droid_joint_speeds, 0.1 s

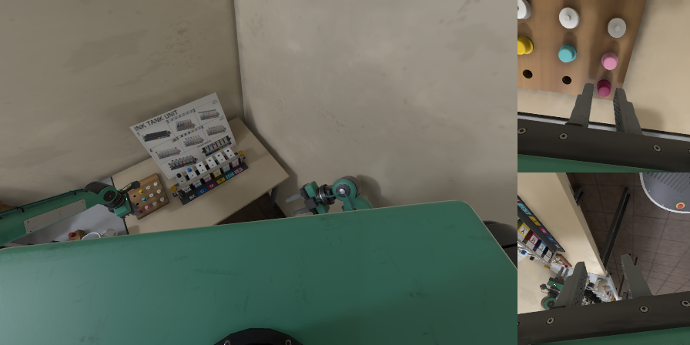R joints -21 24 -4 130 -120 87 -101, 316 -159 184, 4 67 -74, -82 -40 -41, 44. L joints 39 72 -85 90 72 -48 -38, 414 531 43, -1 -1 -100, -88 -48 1, 26. Torso joints 853. Base. Head -6 61. Camera 119 -5 826, 49 -5 -87, -11 -99 0

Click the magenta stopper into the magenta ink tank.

[0.00, 0.00, 0.00, 0.00, 0.00, 0.00, 0.00, 0.60, -0.04, -0.07, -0.01, -0.10, 0.00, 0.05, -0.02, 0.76, 0.000, 0.000, 0.000, 0.00, 0.00, 0.00]
